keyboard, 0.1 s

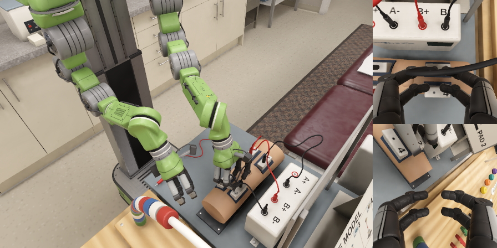R -42 666 373, 41 82 -41, 15 -50 -85, 22, tips 18 -19 131, 18 19 130, -18 19 130, -18 -19 131. L 110 704 440, 28 92 -27, -70 0 -71, 20, tips 19 18 131, 18 -18 130, -18 -17 131, -18 17 131. Base. Camera 1566, -5 70 71, 100 7 0

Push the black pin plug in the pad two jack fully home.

R> x1 L> x6 thumb 0 -3 0 index 0 2 0 middle 0 3 0 ring 0 -3 0
